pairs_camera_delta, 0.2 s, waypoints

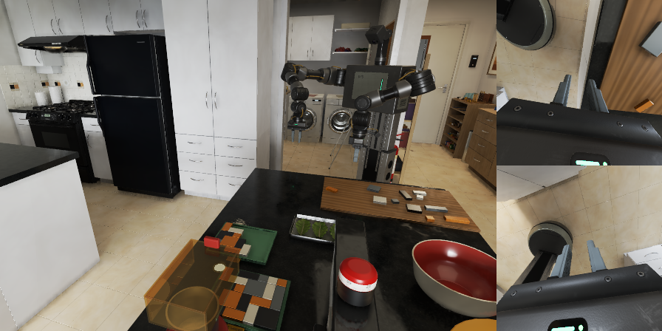R 302 -158 1735, 0 93 37, -93 -14 35, 30. L 557 -37 1424, 0 93 36, -39 34 -86, 30. Base. Camera 1496, 0 -93 -36

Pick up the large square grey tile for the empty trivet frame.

R: position x=-2 y=+1 z=+1 rotation rx=+0.2 ry=+0.4 rz=+0.5 grip=-1 | L: position x=-2 y=+1 z=+0 rotation rx=+0.0 ry=+0.0 rz=+0.0 | base forward=-21 left=+0 turn_left=+2.4
